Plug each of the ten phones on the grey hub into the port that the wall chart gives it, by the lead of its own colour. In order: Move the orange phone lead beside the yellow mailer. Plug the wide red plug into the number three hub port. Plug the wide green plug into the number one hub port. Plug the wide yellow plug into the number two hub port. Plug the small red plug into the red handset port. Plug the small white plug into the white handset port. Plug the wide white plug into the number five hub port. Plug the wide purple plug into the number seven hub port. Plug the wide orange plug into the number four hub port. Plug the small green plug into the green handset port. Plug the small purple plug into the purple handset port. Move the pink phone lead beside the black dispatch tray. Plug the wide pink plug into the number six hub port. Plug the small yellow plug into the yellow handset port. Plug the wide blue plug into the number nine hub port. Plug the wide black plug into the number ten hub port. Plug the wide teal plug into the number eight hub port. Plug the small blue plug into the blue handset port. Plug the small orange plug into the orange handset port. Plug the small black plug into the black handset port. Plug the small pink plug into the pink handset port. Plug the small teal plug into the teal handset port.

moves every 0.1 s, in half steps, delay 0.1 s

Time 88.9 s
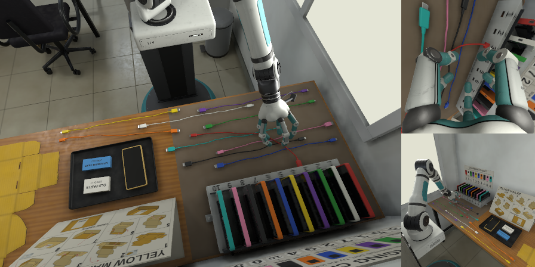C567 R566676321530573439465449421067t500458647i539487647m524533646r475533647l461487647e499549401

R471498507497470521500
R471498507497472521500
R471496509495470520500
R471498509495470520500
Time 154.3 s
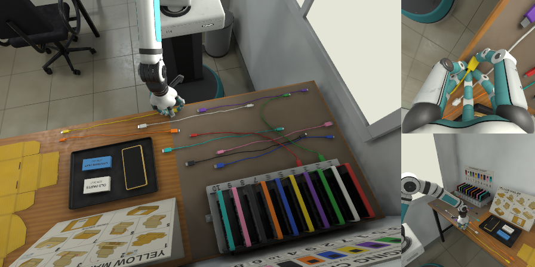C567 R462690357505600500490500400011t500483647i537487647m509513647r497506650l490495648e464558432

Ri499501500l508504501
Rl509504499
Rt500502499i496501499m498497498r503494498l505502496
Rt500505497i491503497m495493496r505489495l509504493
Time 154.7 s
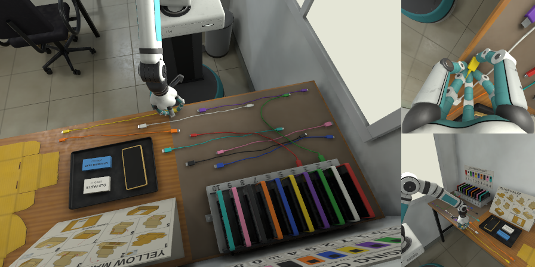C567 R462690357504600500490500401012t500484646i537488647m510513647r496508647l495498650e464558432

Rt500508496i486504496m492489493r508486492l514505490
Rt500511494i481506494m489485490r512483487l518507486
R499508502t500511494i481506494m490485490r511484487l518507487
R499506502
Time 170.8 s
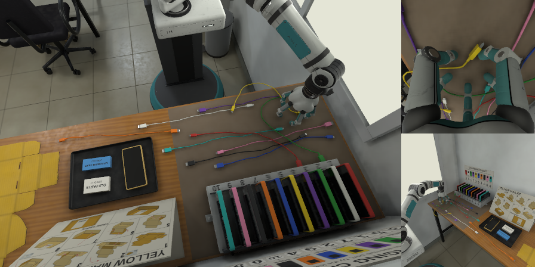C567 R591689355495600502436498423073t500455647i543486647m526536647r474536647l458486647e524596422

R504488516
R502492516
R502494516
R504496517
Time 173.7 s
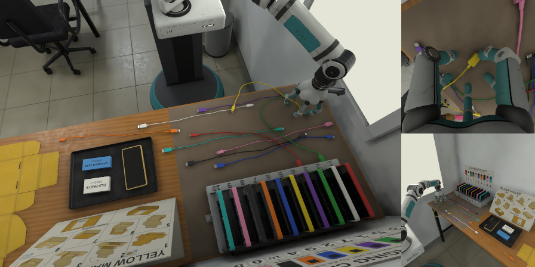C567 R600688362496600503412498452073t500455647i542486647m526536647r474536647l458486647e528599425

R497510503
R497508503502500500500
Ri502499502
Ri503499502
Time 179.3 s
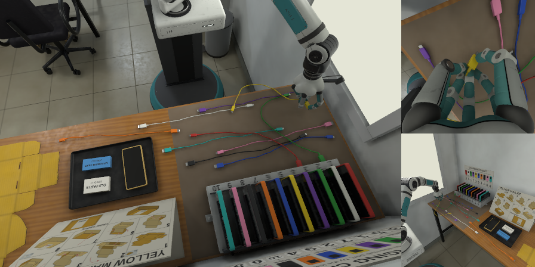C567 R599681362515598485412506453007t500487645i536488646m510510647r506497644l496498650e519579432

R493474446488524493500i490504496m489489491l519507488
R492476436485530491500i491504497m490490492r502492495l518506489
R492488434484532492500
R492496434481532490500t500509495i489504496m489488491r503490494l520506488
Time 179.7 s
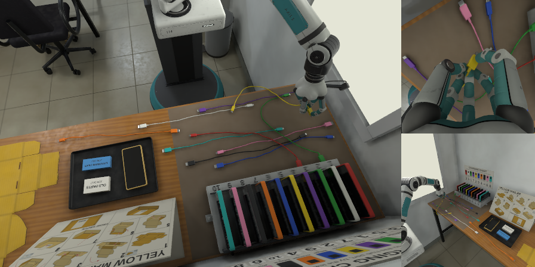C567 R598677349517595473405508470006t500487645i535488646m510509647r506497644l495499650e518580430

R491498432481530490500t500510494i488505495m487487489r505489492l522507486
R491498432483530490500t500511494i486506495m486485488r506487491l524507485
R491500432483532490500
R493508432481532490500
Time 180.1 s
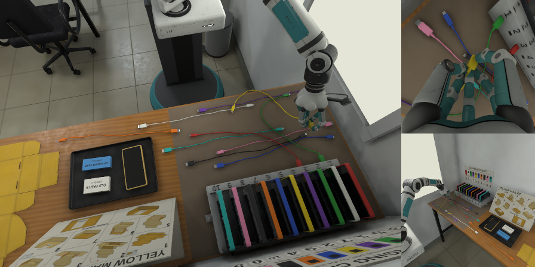C567 R597677333515589457401513492006t500487645i535487646m510509647r506496644l496499650e519586426

R494530434482530492500
R495544437484526494500
R498542443488518495500
R503530452493510496500
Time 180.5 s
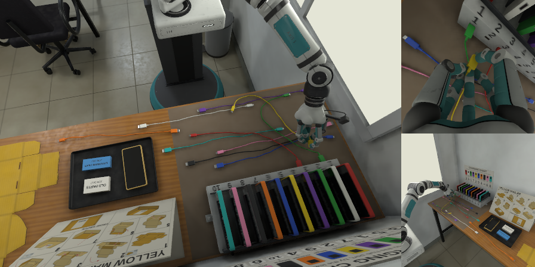C567 R596684318509583445402518511007t500487645i535487646m510509647r507496643l496499649e523598420

R503518468
R502508483
hold
hold
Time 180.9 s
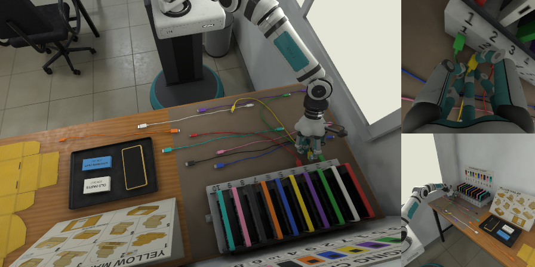C567 R597688312509582443403519513007t500487645i535487646m510509647r507496643l496499649e524605418

hold
hold
hold
hold
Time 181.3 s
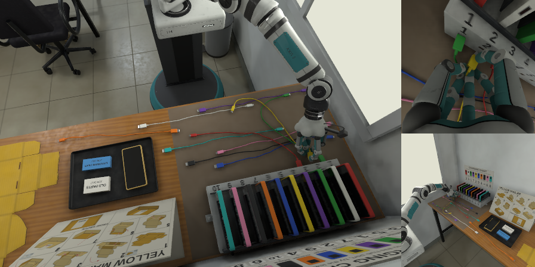C567 R597688312509582443403519513007t500487645i535487646m509509647r507496643l497499649e524605418

hold
R497498497498500500500
R496500493496498499500t500511494
R496500493494498499500
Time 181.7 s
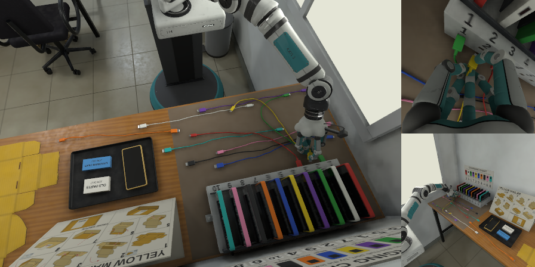C567 R597688311508581443403519513005t500488645i531489644m503508645r510494642l498499649e524605418

Rt500508496i494502498m495490493r500493496l518506489
R498498500t500505498i500501500m498494497r496497500l512504493
Rt500504498i501500500m498495497r496498501l511504494
hold
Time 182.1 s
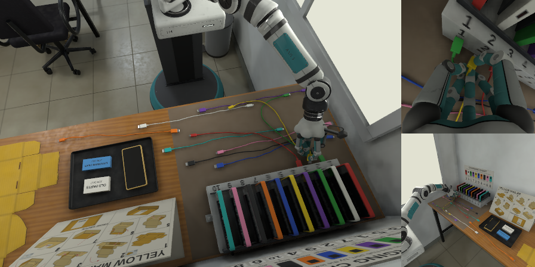C567 R597688310509580441403520512006t500487646i531489644m503508645r510495642l497499649e524605418

Rt500506497i498501500m498493496r497497500l513504493
Rt500507497i496502499m497491495r498495498l516505491
Rt500508496i494503499m496490494r499493497l518505490
Rt500505498i498501500m498493497r496497500l512504493
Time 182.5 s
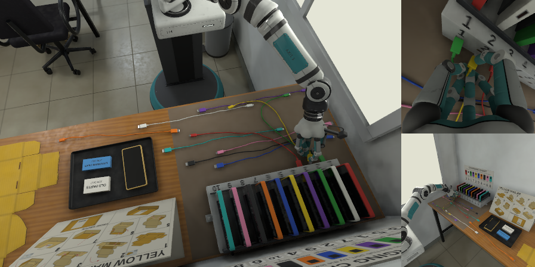C567 R597688310509580441403520512005t500488646i532489644m503509645r509495642l497499649e524605417

hold
hold
Rl513504493
hold
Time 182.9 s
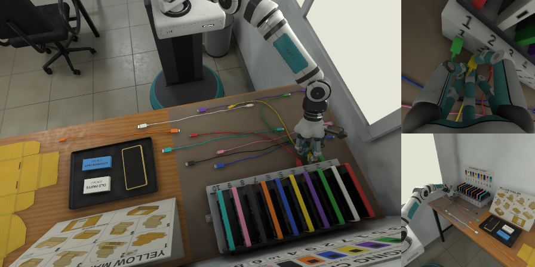C567 R597688310509580441403520512005t500488646i532488645m503509646r509496643l496499649e524605417

R497496505
R493486520504494501500
R489476540509486504500
R491470556512480507500t500506497i497502499m498492495r497495499l514504492
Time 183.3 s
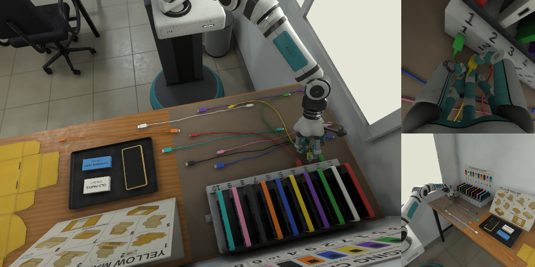C567 R596686314511582444402518507005t500488646i532488645m503509646r509496643l496499649e523599419

R493474565515478509500
R497482565516476508500t500507496i495503498m497490494r499494497l516505491
R500488558519474510500t500508495i493503498m496489493r500492496l518505489
R504492557521472509500t500510495i491504498m494487493r501491495l520506488
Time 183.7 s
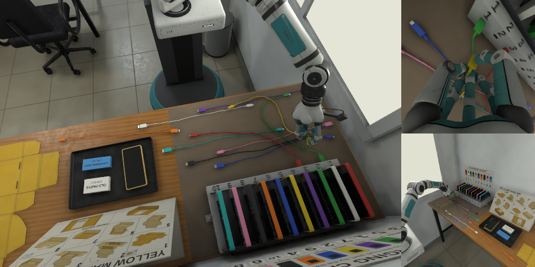C567 R596682328514588456401511491005t500488646i532488644m503509645r509495642l497500649e520590423

R505494561521470509500t500511494i490504497m493486491r502490494l522506486
R506496565521470511500i488505496m492485490r503488492l523507485
R506496565521470511500t500512493m492485489
R506494558521470509500l523507485
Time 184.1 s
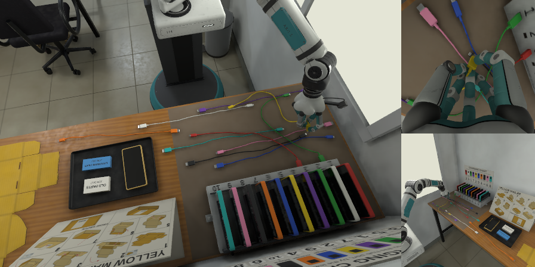C567 R597682340515594471404507473004t500489646i531489645m503508645r509495642l497499649e520587425

R503498555519472510500
R503506555516478508500
R502514557512484505500t500510494i491504496m494487491r501490494l520506487
R499522546507492502500t500506497i497502499m497492496r498495499l514504492
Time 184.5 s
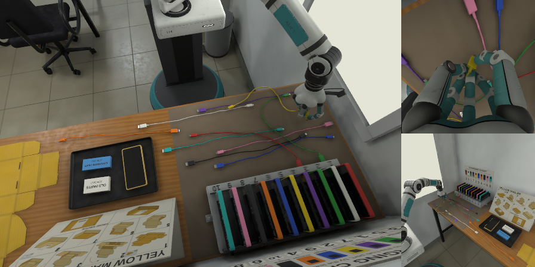C567 R599684354513598487411505455004t500489646i531489645m503508645r509495642l497499649e521585428

R495526528t500505498i499502500m498493497r496497500l512504493
R495518514
Rt500507496i496502499m497491495r498495498l515504491
R497498503t500506497i497502500m498492496r497496500l514504493
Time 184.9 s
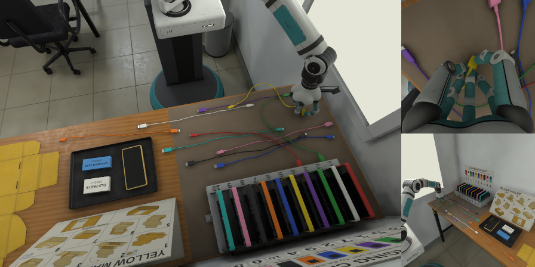C567 R598688358512599488411506454005t500488647i532489645m502509646r509496643l496499649e521585428

hold
Rt500505497i497502499r498498500
Rt500497499i500501500m503499499r492506505l504500498
Rt500483501i506499501m514514502r478525509l482493502
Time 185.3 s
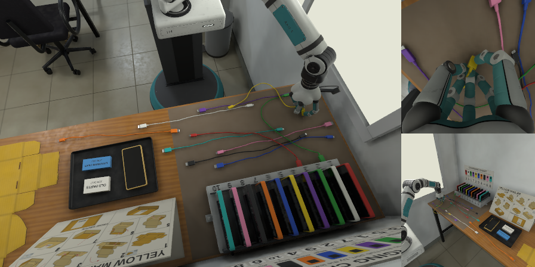C567 R598688358512598488411506455006t500488646i532489645m503509646r509496643l496500649e521585428

Rt500473501i510498502m521524501r470536506l466488500
Rt500472500i510497501m520522500r467540502l463487496
Rm514517499r476528498l469489497
Ri503499500l484495497
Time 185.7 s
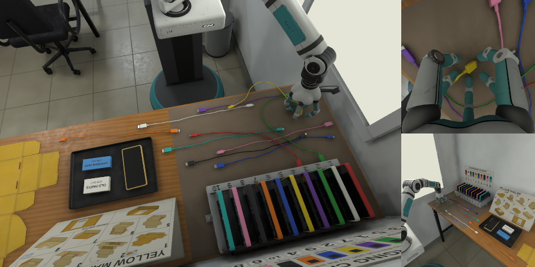C567 R598688358512599488411506455063t500458647i542486646m523532647r479531647l463488648e521585428

Rt500497500l494498499
Rr498502500
hold
hold
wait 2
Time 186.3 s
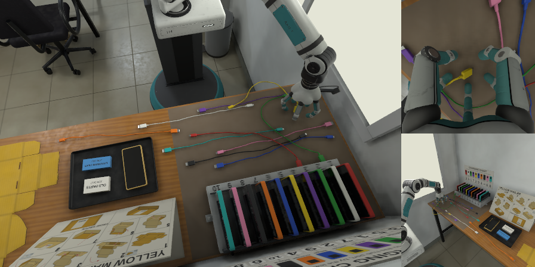C567 R598688358512599488411506455074t500455647i543486646m526536647r474536647l457486647e521585428

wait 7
R498496500
R498488500503498503500
R498478500506498507500
R497474503508500508500
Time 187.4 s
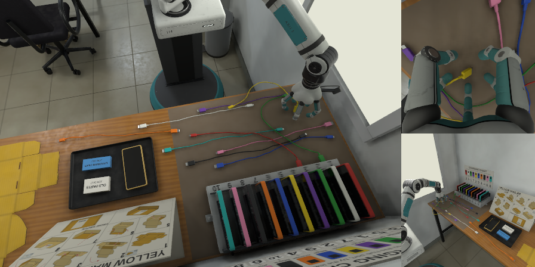C567 R598687358511599490411505454074t500455647i543486646m526536647r474537647l457486647e521585428

R497474503508500508500
R497474503508500508500
R497474503508500508500
R498482500506500507500
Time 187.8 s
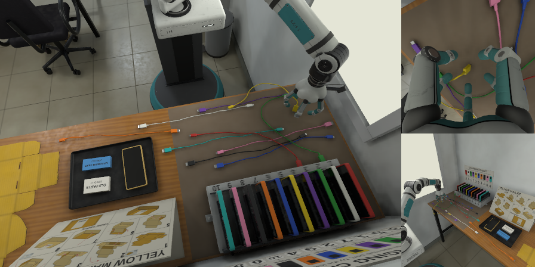C567 R598681358504600496411502454074t500455647i543486646m526536647r474537647l457486647e522588427

R498492500
hold
hold
hold
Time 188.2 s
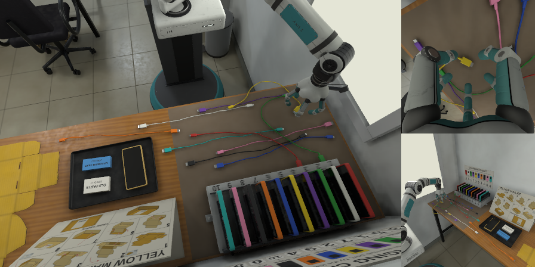C567 R598680358502600498411501454074t500455647i543486646m526536647r474537647l457486647e523590426

hold
hold
hold
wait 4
R504500493496504499500
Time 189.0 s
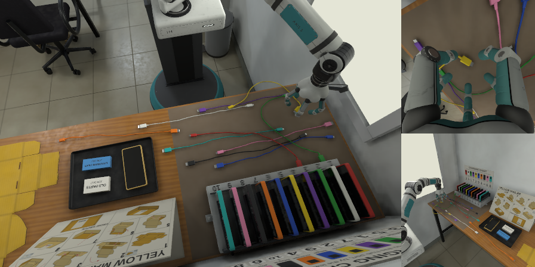C567 R598680358502600498411501454074t500455647i543486646m526536647r474537647l457486647e523590426

R510502481489510499500
R516504471484514500500
R519504467479516499500
R518504471481514498500
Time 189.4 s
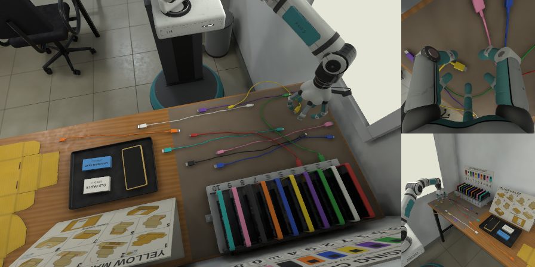C567 R601681352502599486407497463074t500455647i543486646m526536647r474537647l457486647e526594426

R513502478485510499500
R510500483490506500500
R505502488492506500500
R502510493
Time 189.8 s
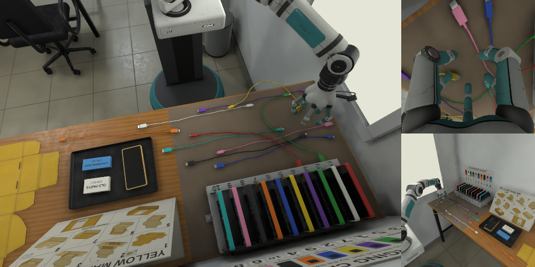C567 R604682347500598478405494469074t500455647i543486646m526536647r474537647l457486647e528598426

R498518499
R496522501
R497520503
R499512502
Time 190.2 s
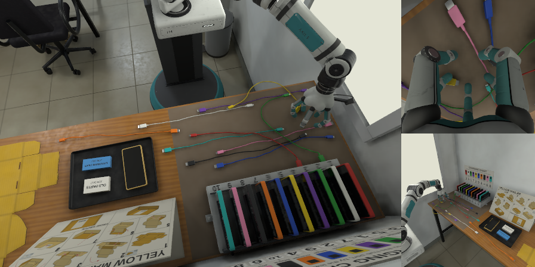C567 R604687347500597478405493470074t500455647i543486646m526536647r474537647l457486647e528599425

hold
hold
hold
hold
R492498508
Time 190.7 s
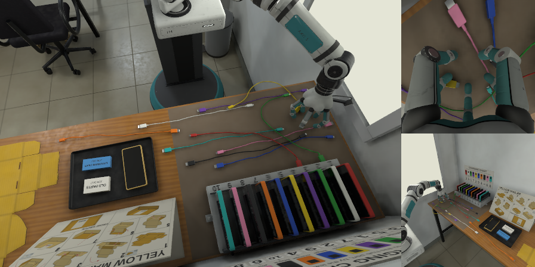C567 R604688347500597478405494470074t500455647i543486646m526536647r474537647l457486647e528600425

R487498515
R486496520
R486496518
R487496514
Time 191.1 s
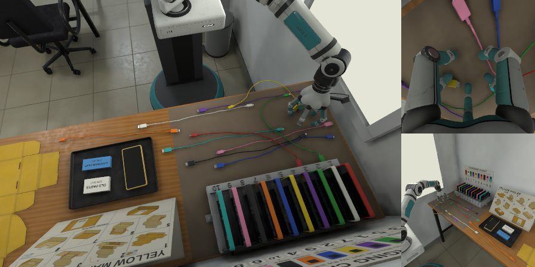C567 R602688350501597478405494470074t500455647i543486646m526536647r474537647l457486647e527596427

R486498512
R484498510
R484498510
R483496508
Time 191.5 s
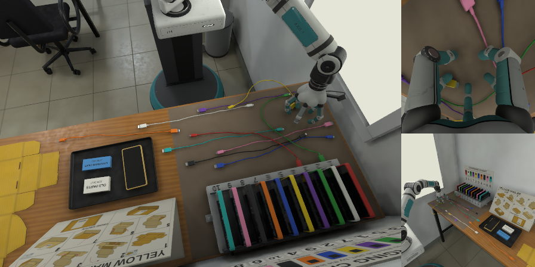C567 R599688352501597478405494470074t500455647i543486646m526536647r474537647l458486647e526591428

R483496504
R488486501
R494474501
R499460502
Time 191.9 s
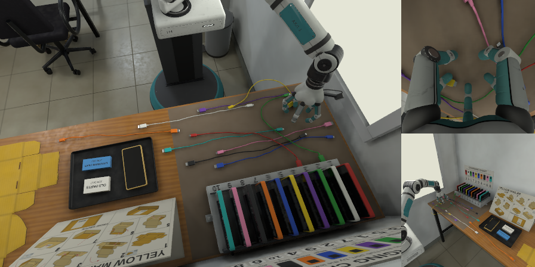C567 R597686353501597478405494470074t500455647i543486646m526536647r474537647l458486647e524588429

R499452504
R499468515508508498500
R500492525516516498500
R501504529520518499500
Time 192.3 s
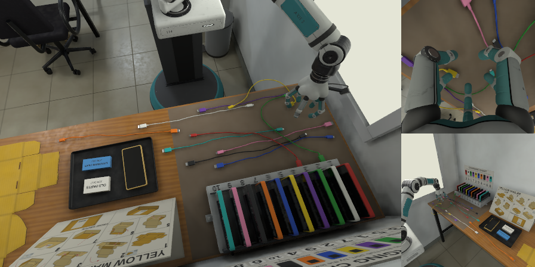C567 R597679355500599483403496475074t500455647i543486646m526536647r474537647l458486647e523586430

R501504529520518499500
R501502529520518497500
R501500529518516498500
R498500519512510499500
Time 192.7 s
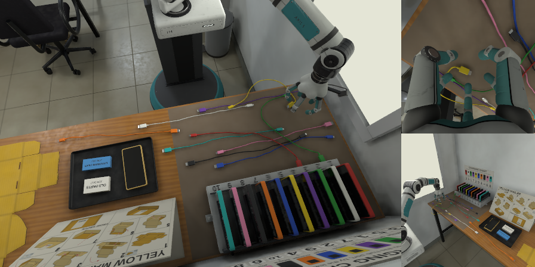C567 R598680361500600496401500486074t500455647i543486646m526536647r474537647l458486647e524588428

hold
hold
hold
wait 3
R498498499497508497500
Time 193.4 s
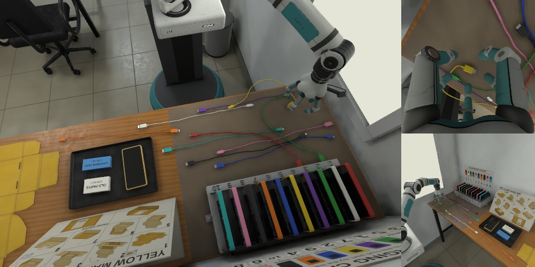C567 R598681363500600500401500489074t500455647i543486646m526536647r474537647l458486647e524589428

R499500494497514495500
R500502492494522491500
R501504489491528490500
R501500489491528490500
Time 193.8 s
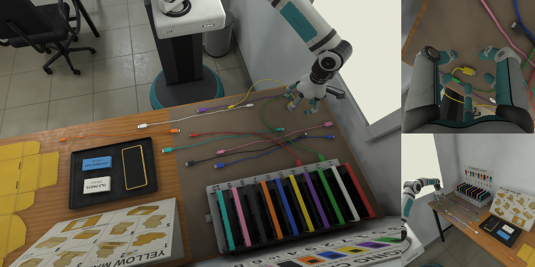C567 R598681361504600497400504499074t500455647i543486646m526536647r474537647l458486647e523588428

R500500490494524491500
R500500492494518493500
R499502496495514495500
R500498498497512497500
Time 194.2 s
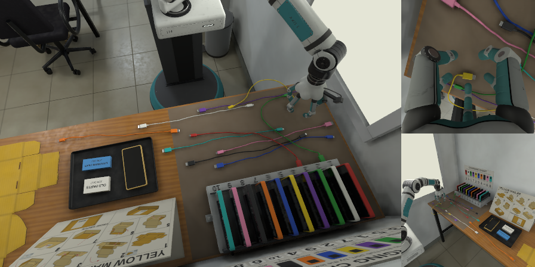C567 R599682359509599491402510517074t500455647i543486646m526536647r474537647l458486647e522585429

R500498498497508497500
R498504499
R498510500
R498514500
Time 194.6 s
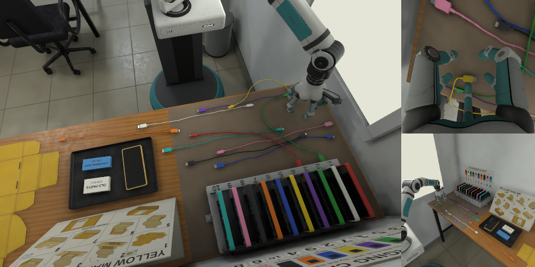C567 R599683358510599488404513523074t500455647i543486646m526536647r474537647l458486647e522585429

R498512500
R497512503500502500500
R497512503
R499508502
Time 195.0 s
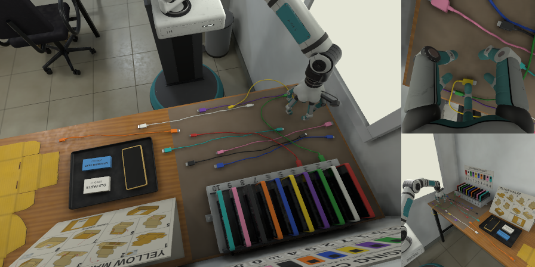C567 R599687358510599488404513524074t500455647i543486646m526536647r474536647l458486647e522586428

hold
hold
R504502499500486498500
R510502500500472498500
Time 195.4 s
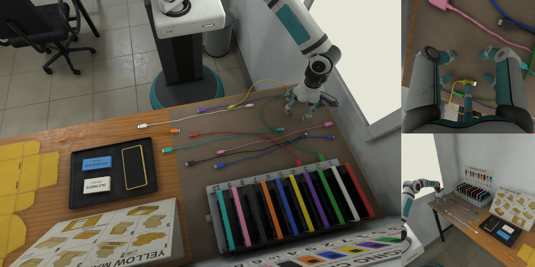C567 R599687358510599489403512523074t500455647i543486646m526536647r474536646l458486647e522587428

R512502499498466499500
R512502499498466499500r500500501
R510502500500468498500
R508504500500468500500r500500501
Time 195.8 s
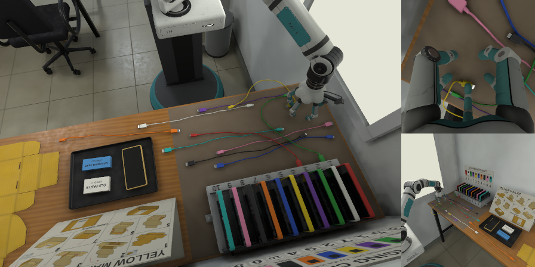C567 R602687358512599491401513501074t500455647i543486646m526536647r473536646l458486647e523589427

R509500502500466498500
R509498502500466498500r499502501
R506498501500468498500
R507498502500468500500r500501500
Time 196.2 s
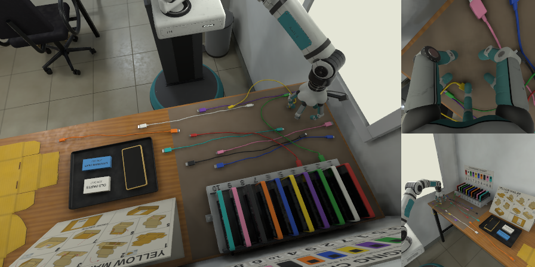C567 R605688357515599495404513474073t500455647i543486646m526536647r474536647l458486647e524592426

R507496502500468500500
R507496502500468498500
R505498503500468498500
R503498503500468500500
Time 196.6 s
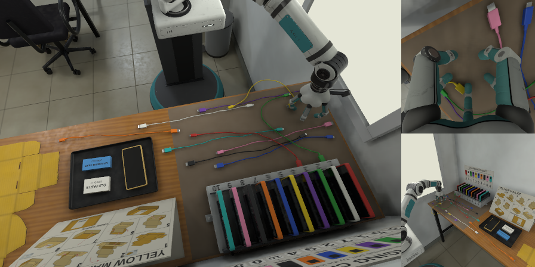C567 R607687358516599498413513452074t500455647i543486646m526536647r474536647l458486647e525595425

R502496501500468500500
R502496501500468500500
R502498501500468500500
R501498504500468500500
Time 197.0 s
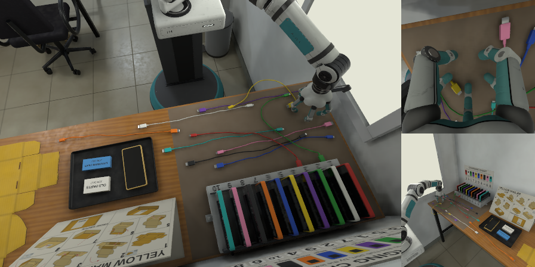C567 R608687358515599502428513432074t500455647i543486646m526536647r474536647l458486647e526598423

R499498502500468498500
R499498502500468500500
R499496502500468500500
R499498502500468500500
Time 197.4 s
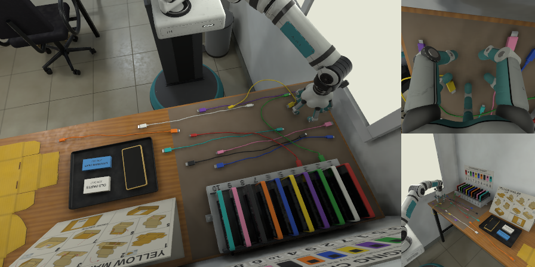C567 R608687358515599506444513418074t500455647i543486646m526536647r474536647l458486647e526600422

R498498500500468500500
R498496500500470500500
R497484503500482498500
R497474503500494500500
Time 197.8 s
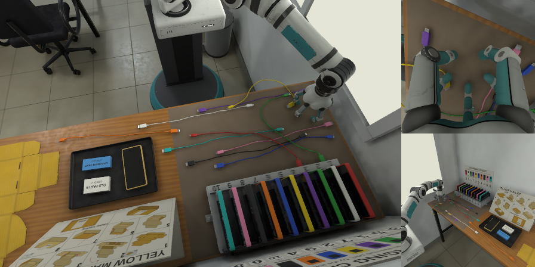C567 R608687358513599509466513407074t500455647i543486646m526536647r474536647l458486647e527604421

R496466501
R496468501500502500500
R494476501500514500500
R490488500499526502500
